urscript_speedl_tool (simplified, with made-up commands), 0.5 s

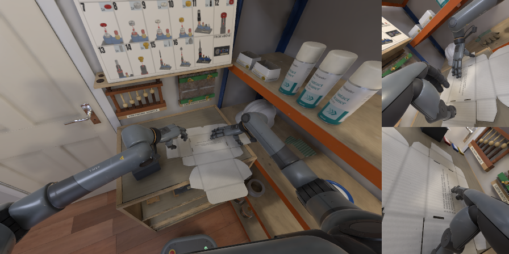R 215 641 486, 3 100 6, -96 2 28, 96, tips 17 -31 113, 33 140 100, 6 142 112, -21 141 101. L -54 504 377, 23 95 21, -70 31 -64, 40, tips 16 -18 124, 26 -75 124, 6 -75 124, -13 -40 67. Base. Head -7 47. Camera 654, 0 73 68, 100 0 0

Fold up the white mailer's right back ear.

right: speedl(in_tool([0.001, -0.002, 0.002, 0.00, 0.00, 0.00]), a=5)
right: rq_move(0)
right: set_thumb([0.002, 0.000, 0.002])
right: set_index([0.000, 0.000, 0.000])
right: set_middle([0.000, -0.005, 0.004])
right: set_ring([0.000, 0.000, 0.000])
left: speedl(in_tool([0.019, 0.020, 0.072, 0.11, 0.00, 0.00]), a=5)
left: rq_move(149)
left: set_thumb([0.000, 0.000, 0.000])
left: set_index([0.000, 0.000, 0.000])
left: set_middle([0.000, 0.000, 0.000])
left: set_ring([0.000, 0.000, 0.000])
set_base([0.000, 0.000, 0.000])
set_head([0.00, 0.00])
